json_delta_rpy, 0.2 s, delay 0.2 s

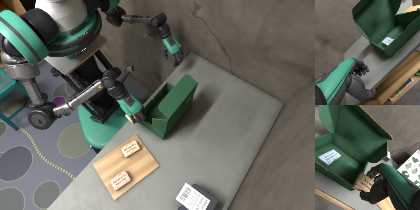R 438 -74 924, 0 0 -100, 100 0 0, 39, tips 16 19 125, 21 73 126, 4 73 125, -13 69 122, -28 70 109. L 369 296 890, 7 -1 -100, -98 19 -7, 52, tips 15 -13 124, 21 -80 125, 4 -80 125, -12 -81 121, -27 -82 109. Base. Camera 754 -345 1755, -28 38 -88, 80 61 1

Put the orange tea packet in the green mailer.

{"right": {"position": {"x": 30.1, "y": 25.7, "z": -3.6}, "grip": 0.25}}
